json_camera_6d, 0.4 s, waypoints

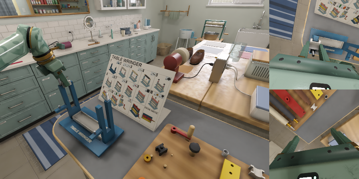R 516 62 328, 0 84 54, -36 -50 79, 110. L -320 -32 593, 16 69 71, 81 32 -49, 31. Base. Head 8 33. Camera 519, 0 -84 -55
{"right": {"position": [0.516, 0.062, 0.328], "rotation": [-0.931, 0.199, -0.305, -0.365, -0.500, 0.786], "gripper": 0.110}, "left": {"position": [-0.320, -0.032, 0.593], "rotation": [0.563, -0.654, 0.506, 0.812, 0.322, -0.487], "gripper": 0.031}, "base": [0.000, 0.000, 0.000], "head": [0.147, 0.578]}

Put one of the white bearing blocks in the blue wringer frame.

{"right": {"position": [0.516, 0.062, 0.329], "rotation": [-0.931, 0.205, -0.302, -0.365, -0.500, 0.785], "gripper": 0.110}, "left": {"position": [-0.321, -0.020, 0.600], "rotation": [0.539, -0.730, 0.421, 0.812, 0.316, -0.491], "gripper": 0.029}, "base": [0.000, 0.000, 0.001], "head": [0.143, 0.576]}
